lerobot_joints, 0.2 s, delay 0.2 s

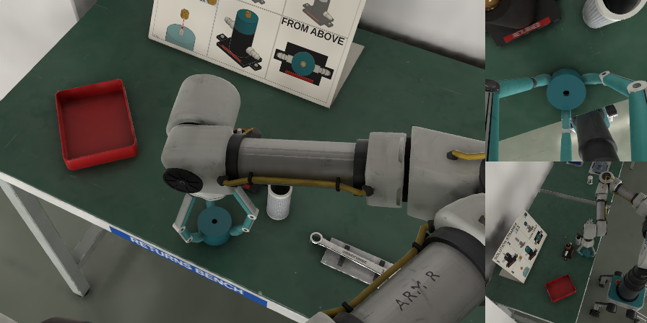R joints 99 31 -106 135 82 -78 -114, 403 -15 23, 0 0 -100, -78 -62 0, 50, tips 0 -31 199, 27 16 199, -27 16 199. Torso joints 290. Base. Camera 39 -253 845, 50 26 -83, 45 -89 0
{"j1.pos": 99.0, "j2.pos": 30.8, "j3.pos": -105.9, "j4.pos": 135.2, "j5.pos": 82.4, "j6.pos": -78.0, "j7.pos": -113.8, "grip.pos": 29, "thumb_x.pos": 0.0, "thumb_y.pos": -31.2, "thumb_z.pos": 198.7, "index_x.pos": 27.2, "index_y.pos": 16.1, "index_z.pos": 199.2, "middle_x.pos": -27.0, "middle_y.pos": 15.9, "middle_z.pos": 199.1, "t1.pos": 290.1, "forward.pos": 0.0, "left.pos": 0.0, "turn_left.pos": 0.0}

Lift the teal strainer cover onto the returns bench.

{"j1.pos": 99.0, "j2.pos": 30.8, "j3.pos": -105.8, "j4.pos": 135.2, "j5.pos": 82.4, "j6.pos": -78.0, "j7.pos": -113.8, "grip.pos": 33, "thumb_x.pos": 0.0, "thumb_y.pos": -36.9, "thumb_z.pos": 198.8, "index_x.pos": 31.9, "index_y.pos": 18.5, "index_z.pos": 199.2, "middle_x.pos": -31.8, "middle_y.pos": 18.7, "middle_z.pos": 199.2, "t1.pos": 290.2, "forward.pos": 0.1, "left.pos": 0.2, "turn_left.pos": 0.0}
